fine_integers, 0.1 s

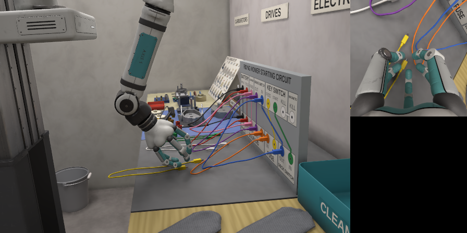R 430 -30 45, 60 11 -79, -6 -98 -19, 37, tips 0 -27 147, 25 -9 146, 16 21 147, -16 21 146, -25 -8 147. Base. Camera 375 -941 416, 4 97 -25, 100 -6 -6
42982,-3038,4453,-28243,1784,-9387,3749,0,-2716,14685,2499,-852,14605,1585,2142,14669,-1551,2140,14628,-2543,-821,14659,0,0,0

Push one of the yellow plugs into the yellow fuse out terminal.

43061,-3113,3981,-28266,1909,-9394,3794,0,-2769,14633,2531,-874,14619,1600,2218,14721,-1593,2255,14637,-2602,-842,14707,-9,0,0
